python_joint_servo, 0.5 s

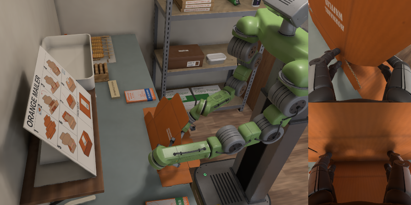R joints -32 -48 60 88 -6 -73 -33, 476 -66 807, 72 -1 -70, 1 100 0, 126, tips 18 -76 146, 18 75 146, -18 73 147, -18 -73 147. L joints 4 14 56 24 104 -156 29, 507 90 840, -35 -57 -74, -75 65 -14, 95, tips 18 56 148, 18 -55 147, -18 -55 148, -18 54 147. Torso joints 647. Base. Camera 785 866 1889, -18 -73 -66, -98 21 3
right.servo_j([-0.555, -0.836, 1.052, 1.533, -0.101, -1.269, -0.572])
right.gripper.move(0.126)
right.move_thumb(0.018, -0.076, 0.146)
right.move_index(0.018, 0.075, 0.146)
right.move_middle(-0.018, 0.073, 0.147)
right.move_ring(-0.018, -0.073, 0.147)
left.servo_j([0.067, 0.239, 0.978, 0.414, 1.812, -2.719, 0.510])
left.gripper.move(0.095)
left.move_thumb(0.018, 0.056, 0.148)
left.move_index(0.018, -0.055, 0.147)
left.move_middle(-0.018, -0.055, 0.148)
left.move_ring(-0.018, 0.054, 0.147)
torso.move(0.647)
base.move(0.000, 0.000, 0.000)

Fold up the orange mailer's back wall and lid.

right.servo_j([-0.452, -0.720, 1.186, 1.352, 0.235, -1.588, -0.633])
right.gripper.move(0.119)
right.move_thumb(0.021, -0.063, 0.150)
right.move_index(0.018, 0.063, 0.150)
right.move_middle(-0.018, 0.074, 0.147)
left.servo_j([0.177, 0.164, 1.045, 0.294, 1.987, -2.466, 0.704])
left.gripper.move(0.076)
left.move_thumb(0.018, 0.047, 0.147)
left.move_index(0.018, -0.044, 0.147)
left.move_middle(-0.018, -0.044, 0.147)
left.move_ring(-0.018, 0.042, 0.147)
